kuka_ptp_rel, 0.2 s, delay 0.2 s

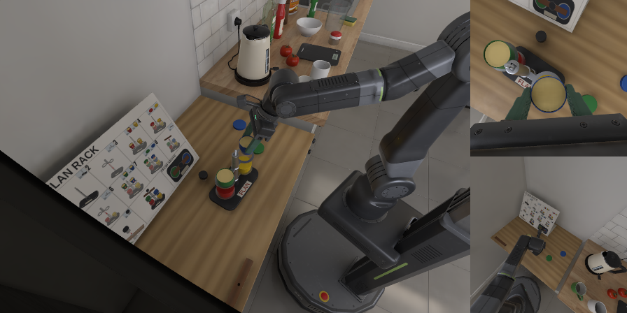R joints -44 14 93 5 51 -13, 430 285 173, 22 30 -93, 81 -58 0, 54. Torso joints 370. Camera 76 671 757, 45 -42 -78, -67 -74 2

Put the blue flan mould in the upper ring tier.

PTP_REL {A1 -0.05, A2 0.04, A3 -0.05, A4 -0.03, A5 0.01, A6 0.06}
GRIP(44.1)
